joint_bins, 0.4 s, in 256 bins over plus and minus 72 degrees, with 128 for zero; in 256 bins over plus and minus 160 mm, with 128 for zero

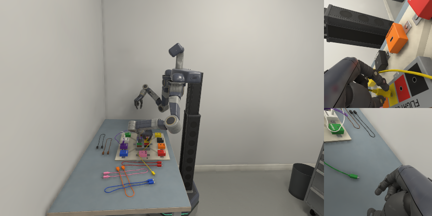R joints 74 25 -29 101 55 -112 -52, 361 -371 965, -8 12 -99, 82 57 0, 15, tips 15 26 125, 15 69 126, 6 43 74, -10 40 66, -21 39 59. L joints 74 53 -109 88 105 -93 -158, 282 168 863, 4 -60 -80, 97 23 -12, 0, tips 11 -37 124, 29 -52 125, 7 -45 63, -10 -43 56, -22 -42 51. Torso joints 652. Base. Camera 323 1445 1485, -11 -96 -27, -99 10 5

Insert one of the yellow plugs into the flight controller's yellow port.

128 128 128 128 128 128 128 39 128 128 128 128 128 128 128 128 128 128 128 128 128 128 128 121 127 131 117 133 122 126 0 128 126 127 128 128 128 128 128 128 128 128 128 128 128 128 128 128 128 128
